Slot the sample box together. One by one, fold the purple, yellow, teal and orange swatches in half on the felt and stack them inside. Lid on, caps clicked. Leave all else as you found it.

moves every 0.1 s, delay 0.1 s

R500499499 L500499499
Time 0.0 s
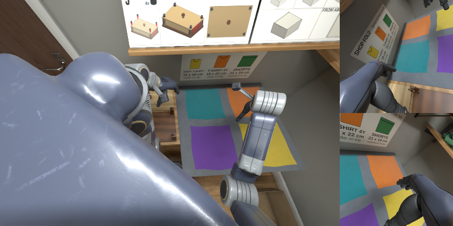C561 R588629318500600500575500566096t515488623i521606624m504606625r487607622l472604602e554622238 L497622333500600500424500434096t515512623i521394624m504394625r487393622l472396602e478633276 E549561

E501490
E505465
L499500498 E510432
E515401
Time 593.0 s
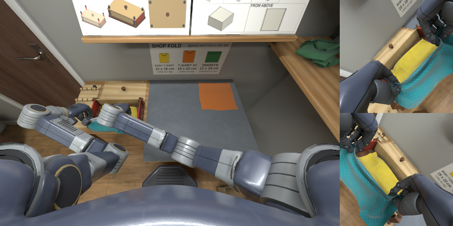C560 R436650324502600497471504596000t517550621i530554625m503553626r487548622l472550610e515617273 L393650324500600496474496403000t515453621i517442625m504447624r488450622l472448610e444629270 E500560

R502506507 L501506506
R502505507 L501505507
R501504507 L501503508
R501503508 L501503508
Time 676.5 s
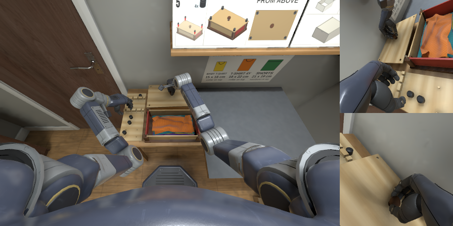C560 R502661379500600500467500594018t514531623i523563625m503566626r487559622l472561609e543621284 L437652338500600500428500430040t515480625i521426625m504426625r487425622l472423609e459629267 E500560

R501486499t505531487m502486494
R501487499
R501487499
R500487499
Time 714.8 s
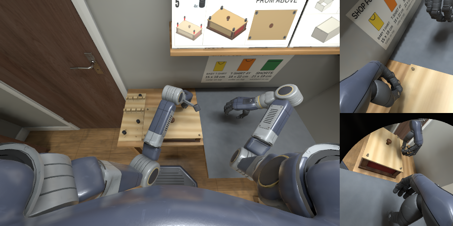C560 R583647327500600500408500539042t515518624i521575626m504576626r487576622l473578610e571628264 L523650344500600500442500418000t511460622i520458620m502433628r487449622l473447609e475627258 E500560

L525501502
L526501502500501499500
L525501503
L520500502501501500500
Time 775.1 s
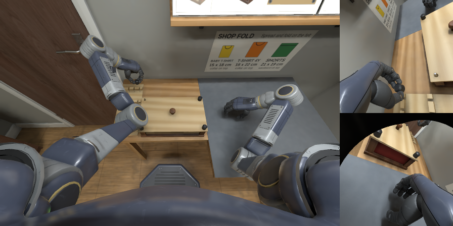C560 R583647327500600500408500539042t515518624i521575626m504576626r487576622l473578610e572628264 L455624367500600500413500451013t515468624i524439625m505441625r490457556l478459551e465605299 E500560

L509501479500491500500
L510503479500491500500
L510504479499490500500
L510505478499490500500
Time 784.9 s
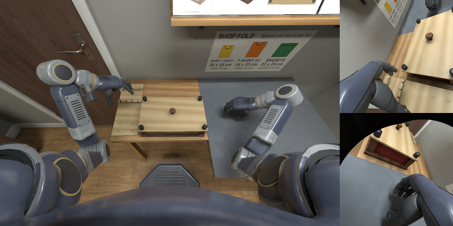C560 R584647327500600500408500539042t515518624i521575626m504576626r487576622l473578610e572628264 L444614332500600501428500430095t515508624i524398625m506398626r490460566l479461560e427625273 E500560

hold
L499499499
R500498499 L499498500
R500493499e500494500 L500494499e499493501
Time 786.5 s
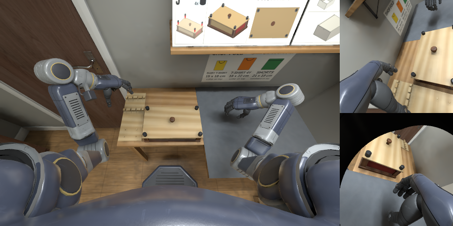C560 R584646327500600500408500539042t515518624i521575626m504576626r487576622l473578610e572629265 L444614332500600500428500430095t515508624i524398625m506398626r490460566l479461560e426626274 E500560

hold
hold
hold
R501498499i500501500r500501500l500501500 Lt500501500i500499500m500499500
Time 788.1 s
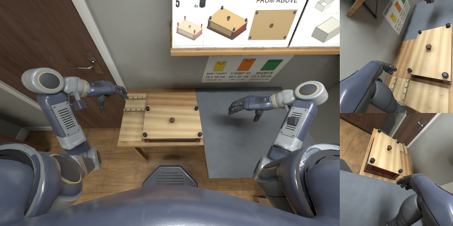C560 R588634320500600500408500539096t515488623i521606624m504606625r487607622l472604602e588623255 L439614325500600500428500430096t515512623i524394624m506394626r490460566l479461560e420626266 E500560

hold
hold
hold
hold
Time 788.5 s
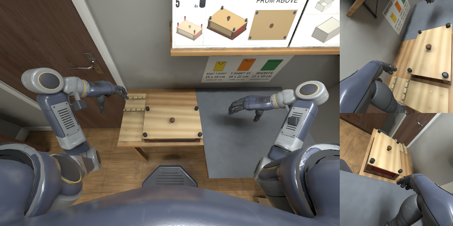C560 R588634320500600500408500539096t515488623i521606624m504606625r487607622l472604602e589623254 L438615325500600500428500430096t515512623i524394624m506394626r490460566l479461560e420625266 E500560

hold
R500499499
hold
hold
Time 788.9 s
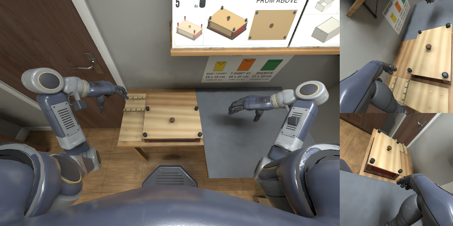C560 R588634320500600500408500539096t515488623i521606624m504606625r487607622l472604602e589623255 L438615325500600500428500430096t515512623i524394624m506394626r490460566l479461560e420625266 E500560

hold
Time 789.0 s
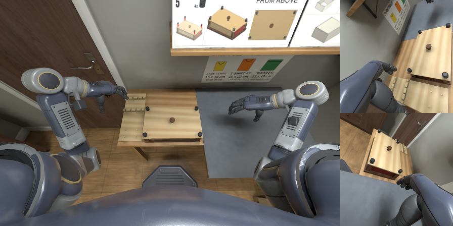C560 R588634320500600500408500539096t515488623i521606624m504606625r487607622l472604602e589623255 L438615325500600500428500430096t515512623i524394624m506394626r490460566l479461560e420625266 E500560

hold
hold
hold
hold
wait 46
done
